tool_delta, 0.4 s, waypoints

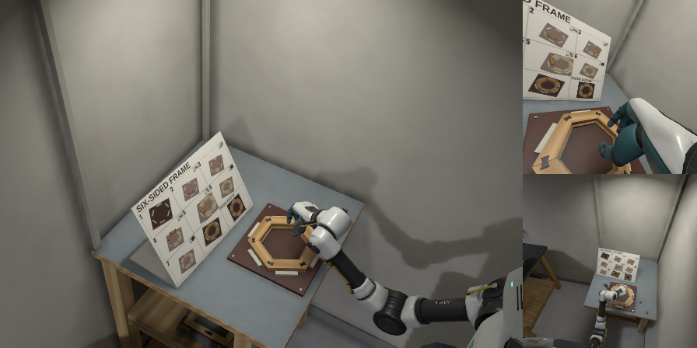R 187 1263 1059, -26 96 12, -31 -20 93, 18, tips 15 24 124, 15 70 126, 7 43 74, -10 40 66, -21 40 59. Base. Camera 1390, 5 70 71, 100 -7 0

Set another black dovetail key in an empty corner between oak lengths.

R448547502485507549499t500500500i500500500m500500500r500500500l500500500
